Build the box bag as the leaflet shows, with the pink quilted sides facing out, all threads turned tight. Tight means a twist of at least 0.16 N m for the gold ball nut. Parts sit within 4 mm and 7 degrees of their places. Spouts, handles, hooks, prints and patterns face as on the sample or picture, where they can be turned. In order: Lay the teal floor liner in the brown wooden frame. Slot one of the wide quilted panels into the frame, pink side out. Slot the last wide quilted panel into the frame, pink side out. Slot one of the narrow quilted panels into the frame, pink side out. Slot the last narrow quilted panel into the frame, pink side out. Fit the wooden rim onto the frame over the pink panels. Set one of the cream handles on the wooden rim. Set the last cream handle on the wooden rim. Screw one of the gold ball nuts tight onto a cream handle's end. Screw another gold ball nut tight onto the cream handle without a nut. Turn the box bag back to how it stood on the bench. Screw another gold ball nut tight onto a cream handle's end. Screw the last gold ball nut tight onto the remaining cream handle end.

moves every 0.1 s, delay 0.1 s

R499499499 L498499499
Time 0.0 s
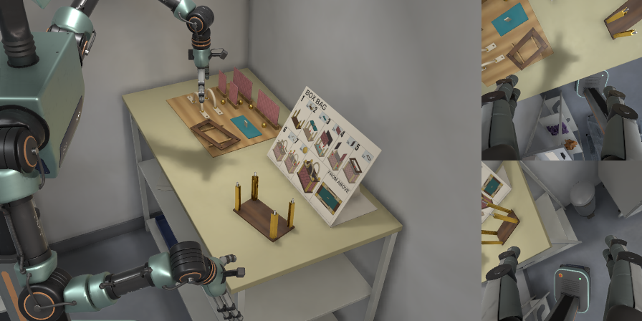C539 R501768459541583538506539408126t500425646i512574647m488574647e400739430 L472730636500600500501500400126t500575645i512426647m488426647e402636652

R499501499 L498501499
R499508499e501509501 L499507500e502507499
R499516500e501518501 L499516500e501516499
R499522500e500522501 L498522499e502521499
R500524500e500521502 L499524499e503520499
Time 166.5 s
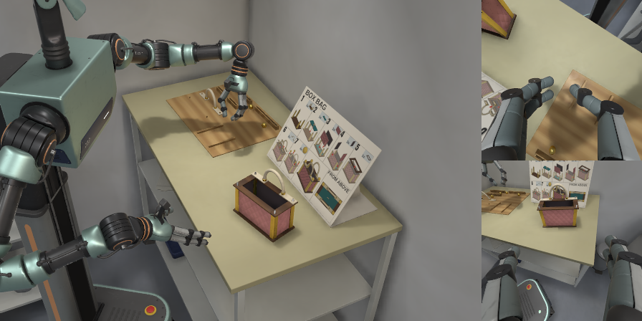C539 R468760505561550561570500429126t500425646i512574647m488574647e358743444 L494770656479590462417504556024t500521646i512480647m488480647e427726681

L497499501
hold
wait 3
L499499499
L499499498
hold
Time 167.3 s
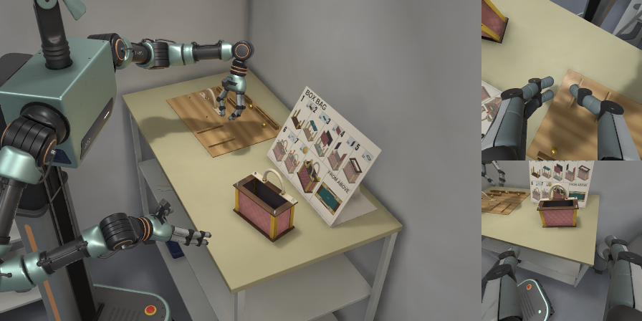C539 R468760505561550561570500429126t500425646i512574647m488574647e358743444 L493771657477590463420504560024t500521646i512480647m488480647e427726681

hold
hold
B503497502
B512489508
B525479516
B534471522
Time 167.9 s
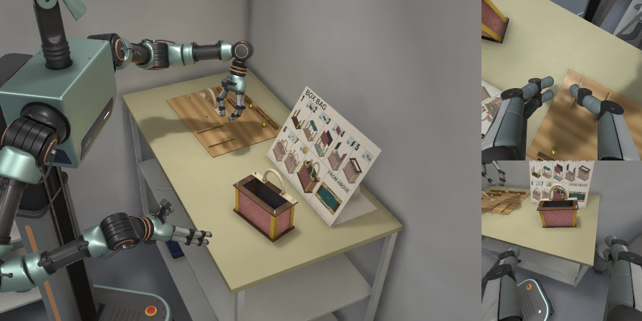C539 R469759505561550562571500430126t500425646i512574647m488574647e360743442 L492771657478590463419505559024t500521646i512480647m488480647e427726680

B537468523
B532472520
B522481514
hold
hold
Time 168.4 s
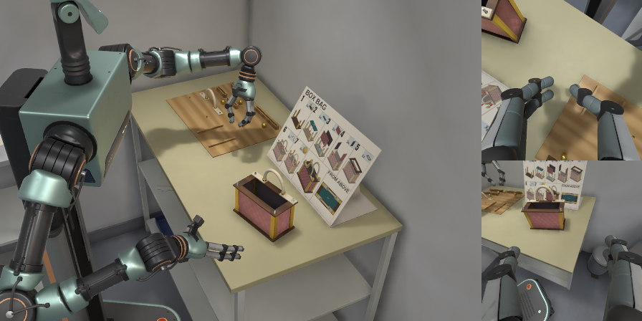C539 R491761492556550567576501435126t500425646i512574647m488574647e384742424 L502771645480590462415503553024t500521646i512480647m488480647e432725667

hold
hold
hold
hold
hold
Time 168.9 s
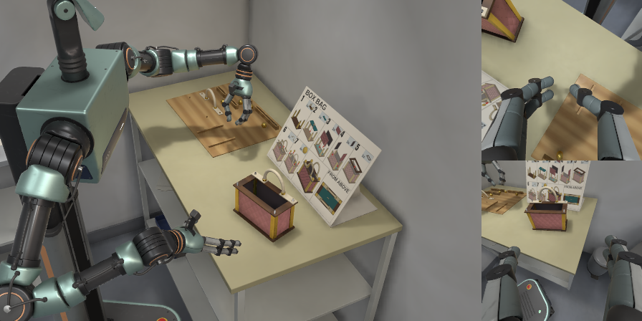C539 R487759495556550566576500435126t500425646i512574647m488574647e383743425 L499771649480590461415504553024t500521646i512480647m488480647e432726667

hold
hold
hold
L496501505500503499500
L494503511501508498500
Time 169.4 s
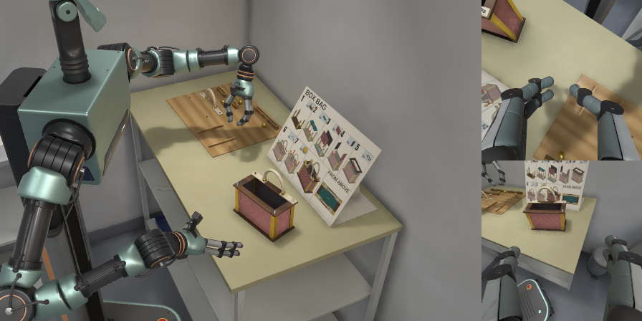C539 R488759495556550566576500435126t500425646i512574647m488574647e383743425 L500771648480590461415504553024t500521646i512480647m488480647e432726667

L488507523502515497500
L482510534502522496500
L478512541502527496500
L478512544503531497500
L480511542503531498500
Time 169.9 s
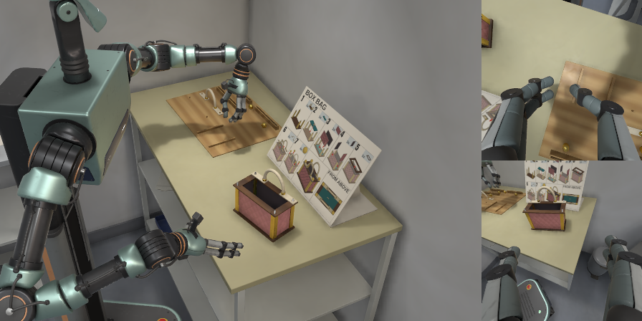C539 R488760495556550566576500435126t500425646i512574647m488574647e383743425 L492776665474593473441507580024t500521646i512480647m488480647e428720671

L482509542503532499500
L484508540503532501500
L485507539504531502500
L486507539504532503500
L486506539504531505500
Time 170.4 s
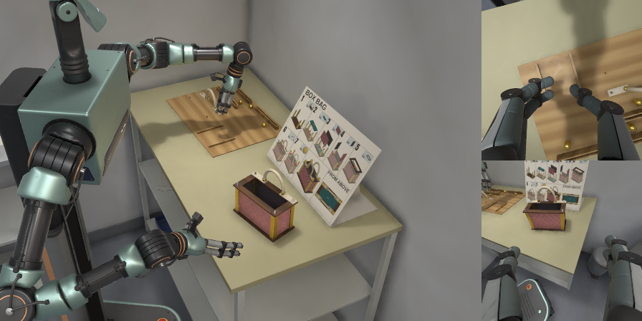C539 R488760495556550566576500435126t500425646i512574647m488574647e383743425 L483781688464593496495502600024t500521646i512480647m488480647e427719672

L487506539504531507500
L489506540504531508500
L491506539505530509500
L493506538506529509500
L494506540507530510500
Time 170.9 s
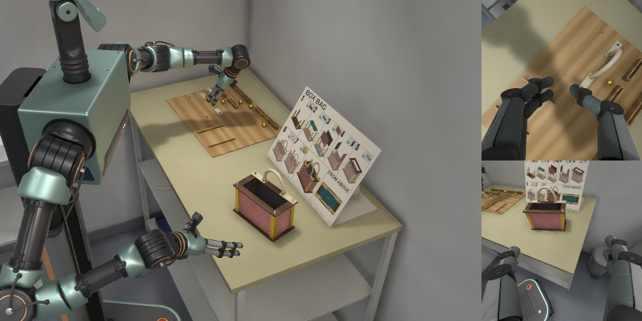C539 R488760495556550566576500435126t500425646i512574647m488574647e383743425 L478785708457588522544499590024t500521646i512480647m488480647e428723670

L495506540508529511500
L496505536509527509500
L498505532509524507500
L499503522507518505500
L498502514505511503500
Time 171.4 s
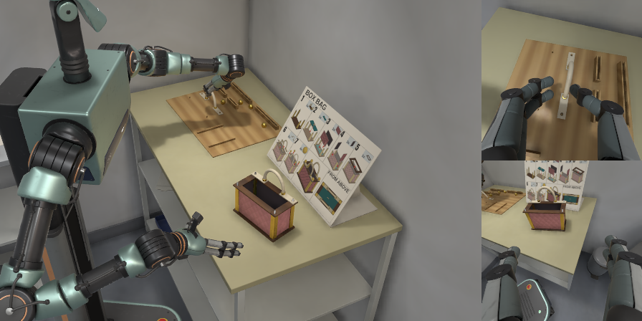C539 R488760495556550566576500435126t500425646i512574647m488574647e383743425 L476788729462575555582500557024t500521646i512480647m488480647e426726669

L499500506503505501500
hold
hold
hold
L499503498
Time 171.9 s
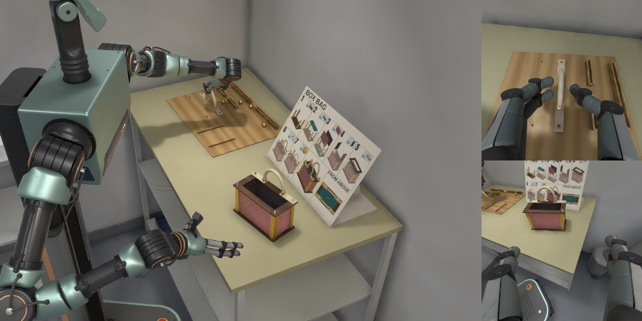C539 R488760495556550566576500435126t500425646i512574647m488574647e383743425 L476789733466571562587500549024t500521646i512480647m488480647e424726669

L499509498
L499513498
L500515498
L500514498
L499510499
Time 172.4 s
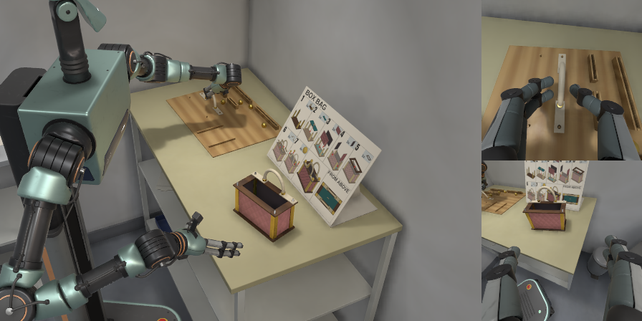C539 R488760495556550566576500435126t500425646i512574647m488574647e383743425 L476795732466571562587500549024t500521646i512480647m488480647e426731666

L499504500
hold
hold
L499499499t500495500i500506500m500505500
Lt500494500m500506500
L499499499499500500500t500494500i500507500m500506500
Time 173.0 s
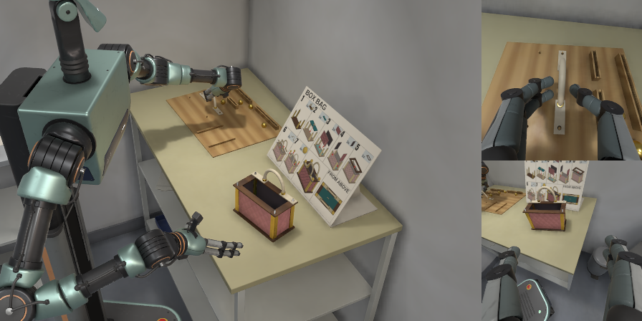C539 R488760495556550566576500435126t500425646i512574647m488574647e383743425 L476797732466571562587500549022t500520646i512481647m488481647e427733664

Lt500494500i500507500m500506500
Lt500494500i500507500m500506500
Lt500494499i500507499m500506499
Lt500498499i500503499m500502499
Lt500495497i500505497m500504498
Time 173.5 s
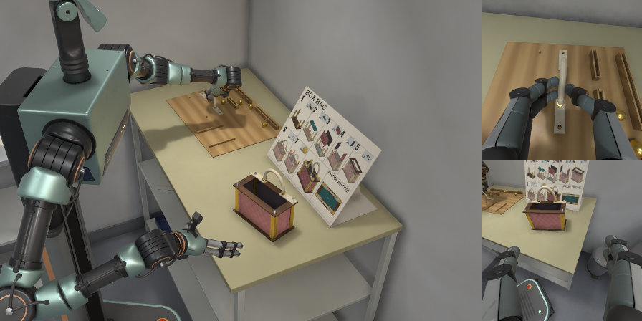C539 R488760495556550566576500435126t500425646i512574647m488574647e383743425 L476797732466571561587500549007t500513646i512489648m488488648e427732664

Lt500493497i500506497m500505498
hold
L499498499
L499494500m500505498
L499490500
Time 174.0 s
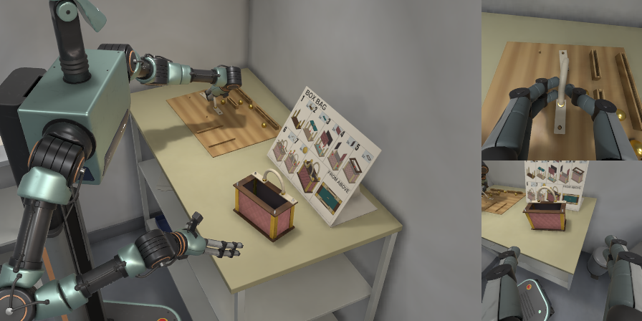C539 R488760495556550566576500435126t500425646i512574647m488574647e383743425 L476797732466571561587500549006t500512646i512489647m488488647e427732664

L499484500
L498480500
L498482499
L499488499
L499493499
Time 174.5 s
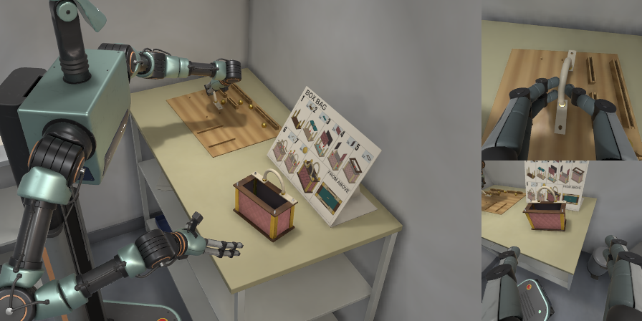C539 R488760495556550566576500435126t500425646i512574647m488574647e383743425 L476790732466571561587500549006t500512646i512489647m488488647e424727668

hold
hold
hold
L496499495500497500500
L491500490500493500500
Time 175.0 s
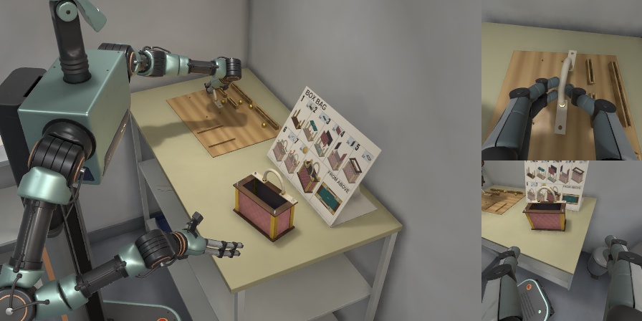C539 R488760495556550566576500435126t500425646i512574647m488574647e383743425 L476789732465571561587500549006t500512646i512489647m488488647e424726669

L484502481500486499500
L478503473500479499500
L474502470499474499500
L472501470497471498500
L473497474497470497500
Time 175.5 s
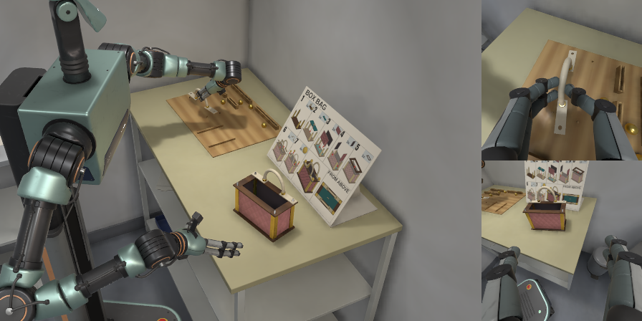C539 R488760495556550566576500435126t500425646i512574647m488574647e383743425 L465790720448573545565500576006t500512646i512489647m488488647e423727669

L476494475497469496500
L482493477497470495500
L487493477497470495500
L493493476497470496500
L498494474498470496500
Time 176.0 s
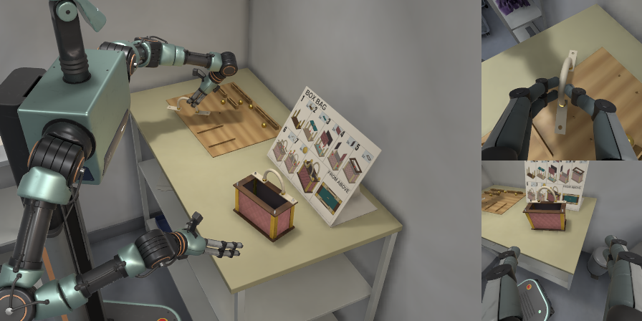C539 R488760495556550566576500435126t500425646i512574647m488574647e383743425 L455788705439579505510501599006t500512645i512489647m488488647e421717674

L503495470498470497500
L508496467498470498500
L514496463498470498500
L517495460499470500500
L520495457498472501500
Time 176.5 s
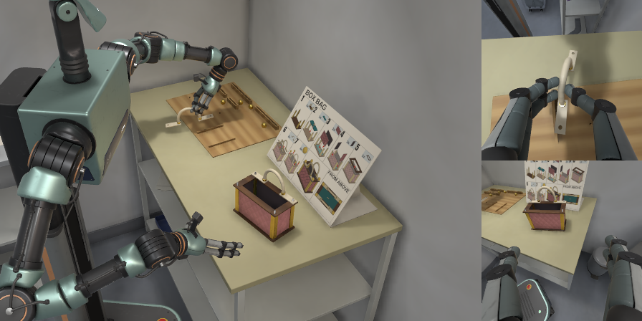C539 R488760495556550566576500435126t500425646i512574647m488574647e383743425 L460787688447581474461504592006t500512645i512489647m488488647e421714674

L523494456497474502500
L524492456496475503500
L525490456496477504500
L524489460496480504500
L520490465495484503500
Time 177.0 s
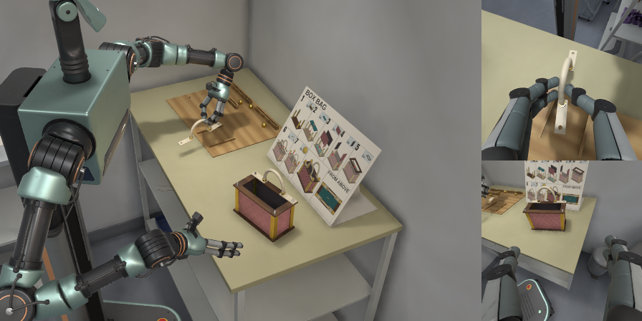C539 R488760495556550566576500435126t500425646i512574647m488574647e383743425 L474783664461576448424505565006t500512645i512489647m488488647e422718673

L514492475496488502500
L508495484498492501500
L503497493
hold
hold
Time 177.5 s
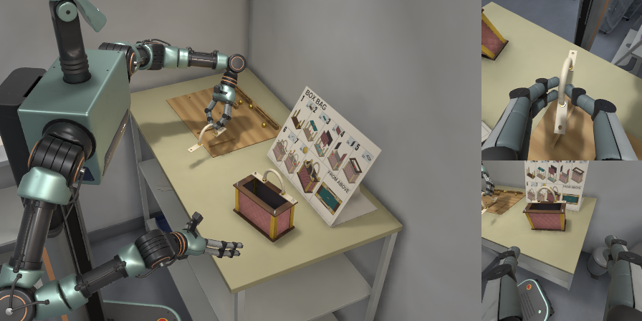C539 R488760495556550566576500435126t500425646i512574647m488574647e383743425 L480780654468573439415505552006t500512645i512489647m488488647e423720672

B499500499
B493503490
B480509475
L497498500 B467516458
B456522444
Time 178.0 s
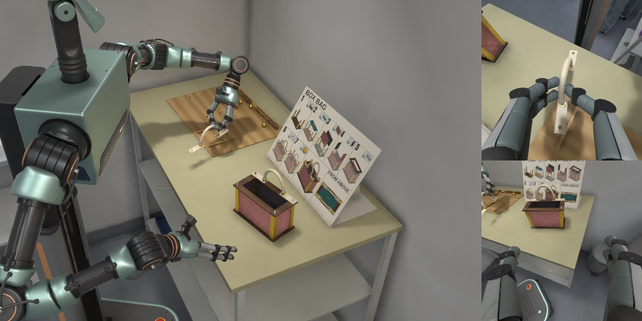C539 R482760492559550563573501431126t500425646i512574647m488574647e376743427 L482780652464573441417505556006t500512645i512489647m488488647e424720673

B450525437
B449525436
B454523441
B464519451
B475513466
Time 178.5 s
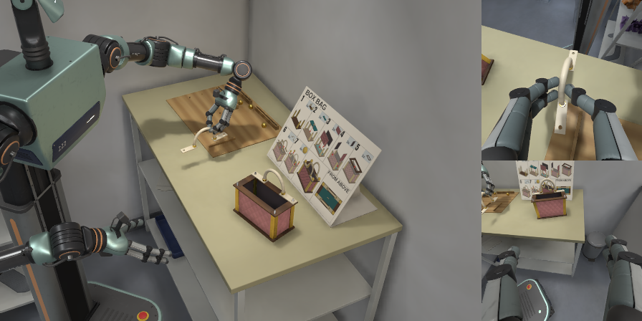C539 R443759490572550549556500417126t500425646i512574647m488574647e329743448 L478780646453573450432506573006t500512645i512489647m488488647e429720677

B490505485
hold
hold
hold
hold
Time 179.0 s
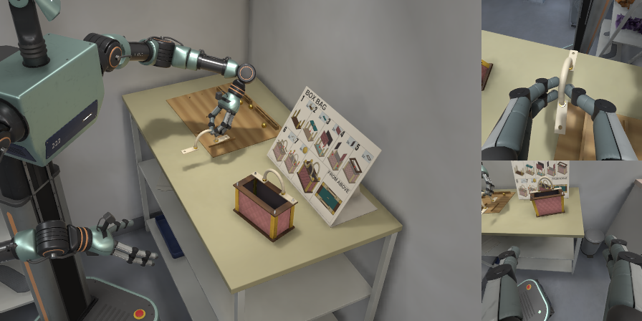C539 R439760489574550546552501415126t500425646i512574647m488574647e317743456 L480780644450573452435505576006t500512645i512489647m488488647e431721678

hold
hold
hold
hold
hold
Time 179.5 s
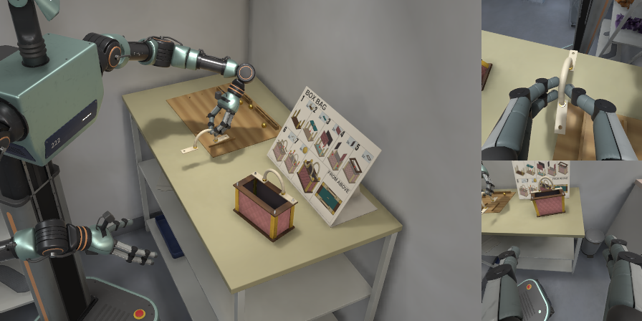C539 R438760490574550545552500415126t500425646i512574647m488574647e317743456 L480780644450573452435506576006t500512645i512489647m488488647e431721678

L501497495500498500500
L503494489500495500500
L508489478500491500500
L514485468500487500500
L518482460499483500500
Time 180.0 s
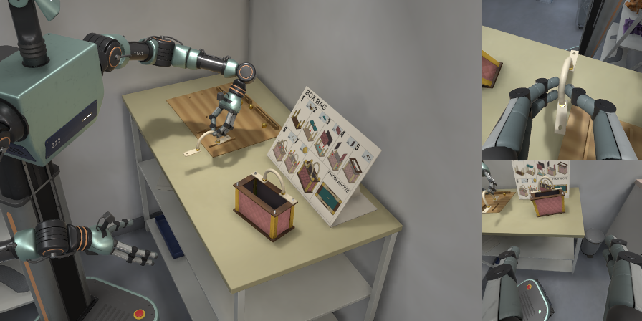C539 R438760490574550545552500415126t500425646i512574647m488574647e317743456 L483777637455573448428505569006t500512645i512489647m488488647e431720678

L519480457499481500500
L519479457499481500500
L519478457499480500500
L519478457499479500500
L519479456500477499500
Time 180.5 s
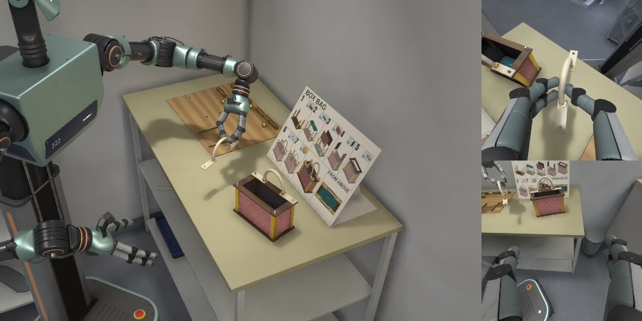C539 R438760490574550545552500415126t500425646i512574647m488574647e317743456 L494767614475572435409505541006t500512645i512489647m488488647e433720678

L519481453500475499500
L517485453500474499500
L515490453500472498500
L513494454500471498500
L511497457500471498500m500506498
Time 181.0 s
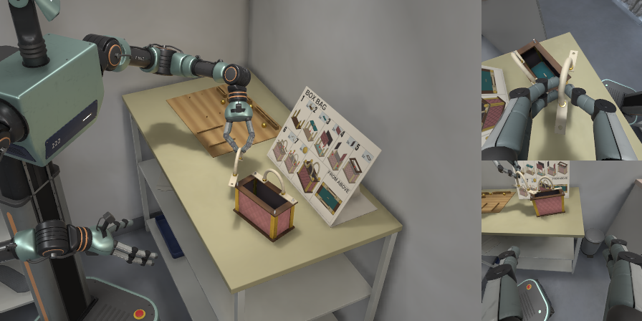C539 R438760490574550545552500415126t500425646i512574647m488574647e317743456 L505759589509573432400507494006t500512645i512489647m488488647e434727673

L509500461500471497500
L506503467500472497500
L504504471500473497500
L503504475500474498500
L503504478500475498500
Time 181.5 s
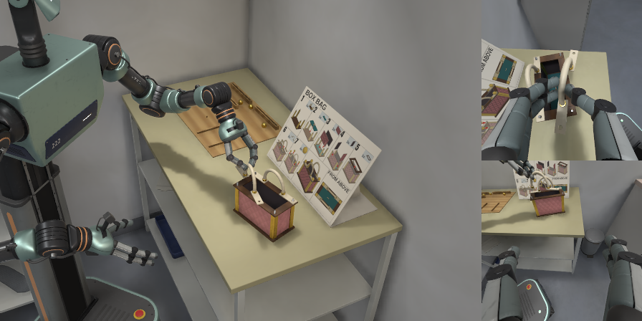C539 R438760490574550545552500415126t500425646i512574647m488574647e317743456 L510760570545571445416511446006t500512645i512489647m488489647e429753649

L502504482500479498500
L500503488501484498500
L500501494501491499500
hold
L500500502500499500500
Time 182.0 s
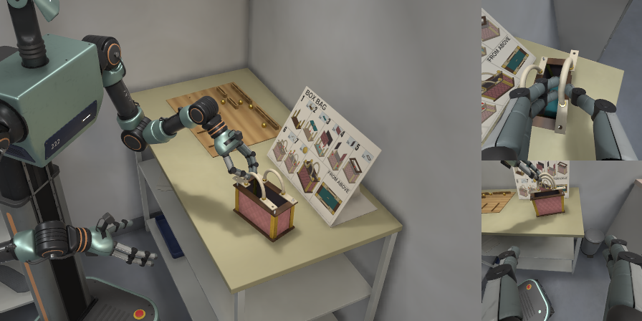C539 R438760489574550546552500415126t500425646i512574647m488574647e317743456 L511762563560570461435513425006t500512645i512489647m488489647e418766618

hold
hold
L499499500
hold
L500502502501500499500
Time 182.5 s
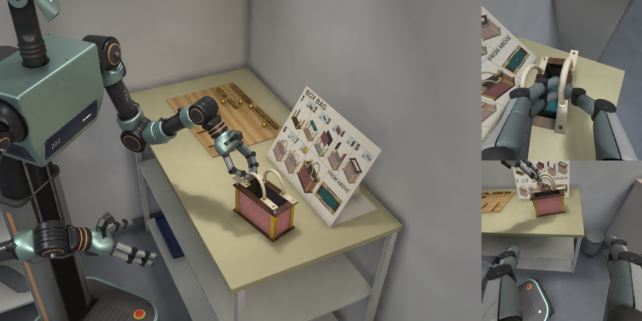C539 R438760489574550546552500415126t500425646i512574647m488574647e317743456 L511762563560570461436513424006t500512645i512489647m488489647e418766617

L500506504501499499500
L500508505501498499500
L500508504501498499500
L500505503501499499500
hold
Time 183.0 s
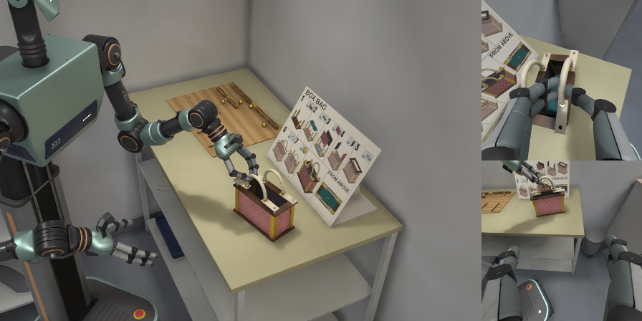C539 R438760490574550546552500415126t500425646i512574647m488574647e317743456 L512766565562570464438515423006t500512645i512489647m488489647e415766617

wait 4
L500499501
hold
hold
hold
L499501501
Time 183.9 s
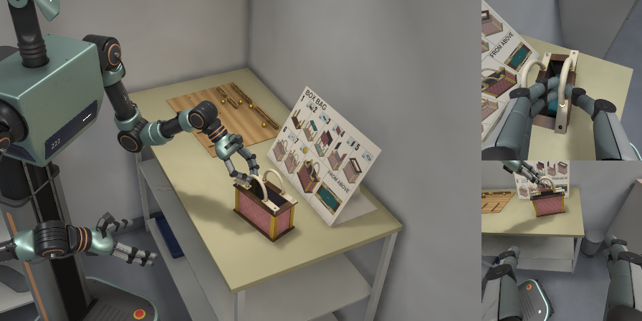C539 R438760490574550546552500415126t500425646i512574647m488574647e317743456 L512766565562570464438516423006t500512645i512489647m488489647e415766617

L498502501
L498504501
L499505501
L499505501
L499504501
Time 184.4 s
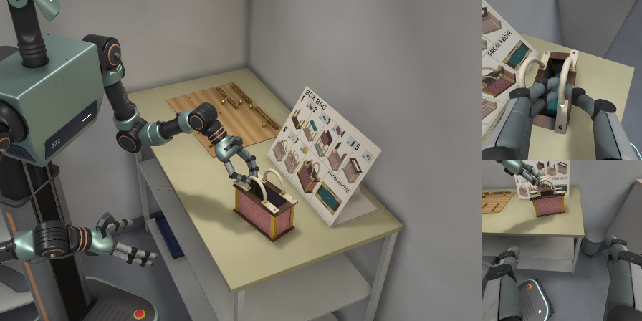C539 R438760490574550546552500415126t500425646i512574647m488574647e317743456 L512768565562570464438516423006t500512645i512489647m488489647e414767618

hold
hold
hold
L499502501
L499504501
hold
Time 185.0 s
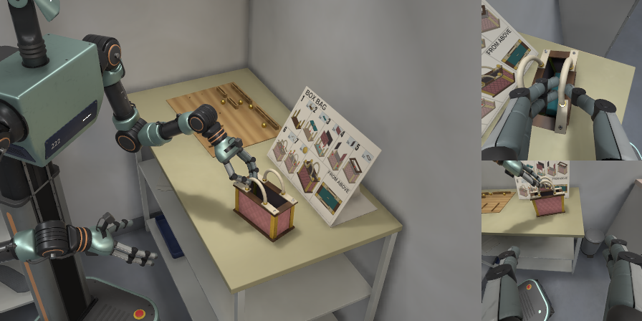C539 R438760489574550546552500415126t500425646i512574647m488574647e317743456 L512769565562570464438516423006t500512645i512489647m488489647e413767618

hold
L499500501
hold
Lt500496499i500504499m500505498
Lt500499499i500501499m500502499
Lt500501500i500499500m500499500
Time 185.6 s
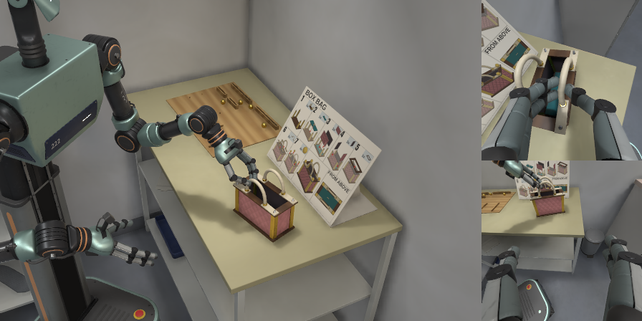C539 R438760489574550546552500415126t500425646i512574647m488574647e317743456 L512770565562570464438516423006t500512646i512489647m488489647e413767618

Lt500502500i500498500m500498500
Lt500503500i500497500m500497500
Lt500504500i500496500m500496500
Lt500507500i500492500m500493500
hold
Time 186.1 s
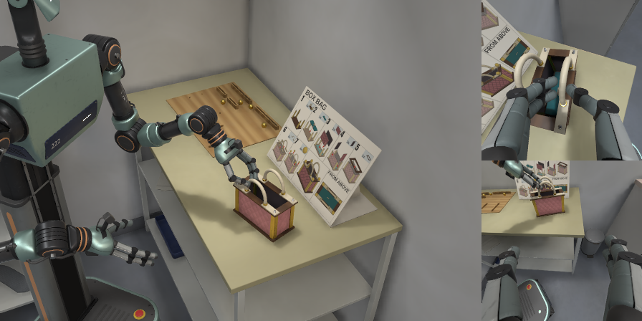C539 R438760490574550546552500415126t500425646i512574647m488574647e317743456 L511770565562570464438516423016t500517646i512484647m488484647e412767618

Li500496499
hold
hold
L500495501
L500491501
L499484500
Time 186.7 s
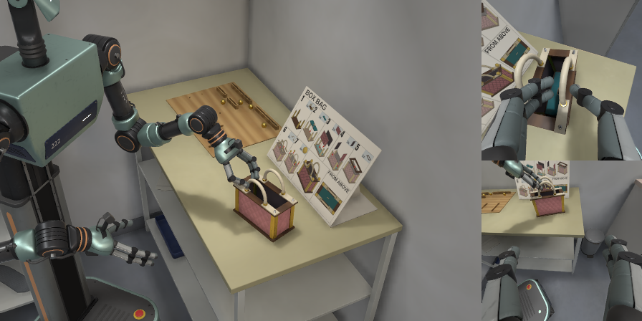C539 R438760490574550546552500415126t500425646i512574647m488574647e317743456 L512770565562570464438516423024t500521646i512480646m488480647e413767618

L499480500
L499483501
L499488501
hold
hold
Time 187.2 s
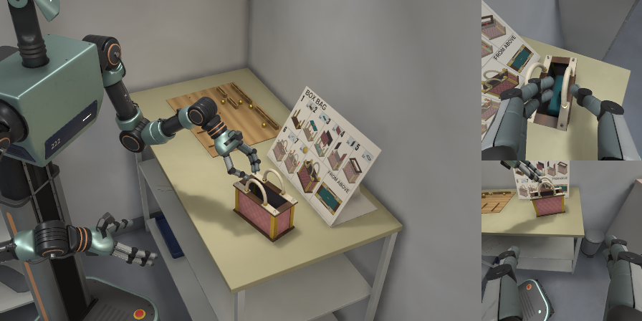C539 R438760489574550546552500415126t500425646i512574647m488574647e317743456 L512762565562570464438516423024t500521646i512480646m488480647e417766617

hold
L497498506501499501500t500503500i500497500m500497499
L495497513501497503500
L492496525502494505500
L490498536503491506500m500499500
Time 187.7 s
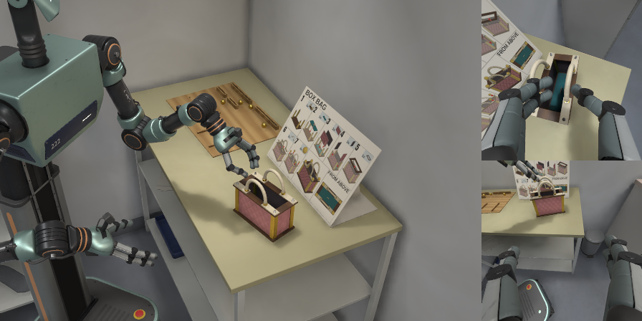C539 R438760489574550546552501415126t500425646i512574647m488574647e317743456 L510761570561573468441515421029t500523646i512478646m488477646e419765622

L493503546503488508500
L499509549503486509500
L504514551504485509500
L507518549504485509500
L507517547503485509500
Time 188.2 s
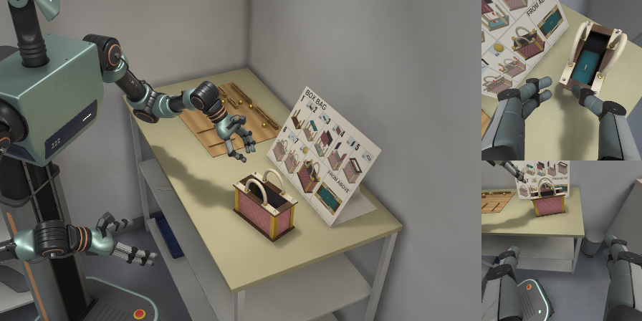C539 R438760490574550546552500415126t500425646i512574647m488574647e317743456 L509766594555582486458513410030t500524646i512477646m488477646e424756646

L506516549503485510500
L504514550503485510500
L503513550502486510500
L503512547502487510500
L504511541501488508500
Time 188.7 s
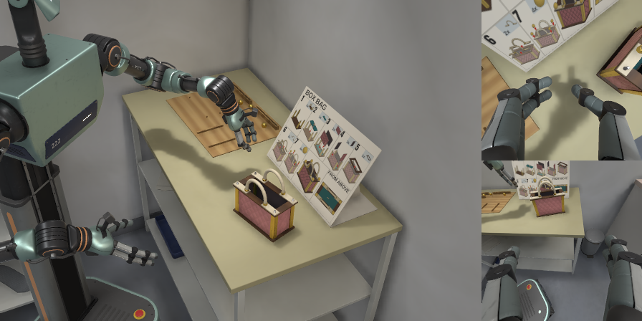C539 R438760490574550546552500415126t500425646i512574647m488574647e317743456 L512775620540592503481511402030t500524646i512477646m488477646e428739667

L503509528501491505500
L501505517501495503500
L499501508500498502500
hold
hold
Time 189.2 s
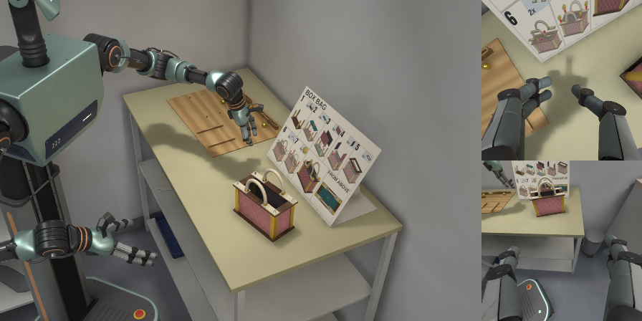C539 R438760490574550546552500415126t500425646i512574647m488574647e317743456 L513778632532594508492511401030t500524646i512477646m488477646e430731673

hold
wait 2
L499499499
hold
L499499499
hold
